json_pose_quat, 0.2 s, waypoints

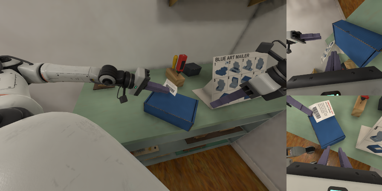R 535 -15 171, 7 41 -91, 91 -40 -12, 36. L 472 189 172, 68 -62 -38, -7 47 -88, 0. Base. Head 39 42. Camera 134 53 458, 57 46 -68, 63 -78 0
{"right": {"position": [0.535, -0.015, 0.171], "rotation": [0.161, -0.826, -0.521, -0.141], "gripper": 0.036}, "left": {"position": [0.472, 0.189, 0.172], "rotation": [0.299, -0.217, 0.803, -0.468], "gripper": 0.000}, "base": [0.000, 0.000, 0.000], "head": [0.682, 0.741]}

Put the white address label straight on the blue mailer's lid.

{"right": {"position": [0.535, -0.016, 0.171], "rotation": [0.162, -0.826, -0.521, -0.142]}, "left": {"position": [0.474, 0.188, 0.172], "rotation": [0.299, -0.217, 0.803, -0.467]}, "base": [-0.003, 0.000, 0.023]}
